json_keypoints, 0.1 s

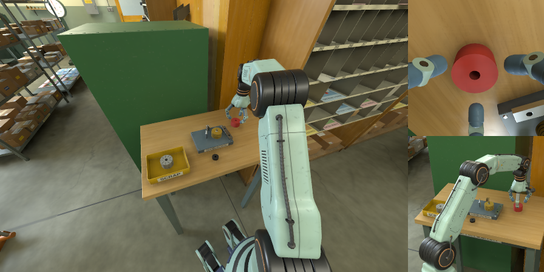R 465 -356 52, 0 0 -100, -34 94 0, 63, tips 0 -40 142, 34 20 142, -34 20 142. Camera 50 163 525, 59 -41 -70, -57 -82 0
{"arm": {"points": [464.3, -355.9, 172.1, 479.0, -394.9, 52.1, 450.4, -317.0, 52.0], "thumb": [0.0, -39.7, 142.2], "index": [33.9, 19.5, 142.1], "middle": [-34.2, 20.0, 142.0]}}

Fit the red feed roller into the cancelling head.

{"arm": {"points": [465.4, -355.1, 168.5, 480.1, -394.3, 48.6, 451.4, -316.2, 48.4], "thumb": [0.0, -40.1, 143.0], "index": [34.0, 19.6, 141.5], "middle": [-34.3, 20.2, 142.0]}}
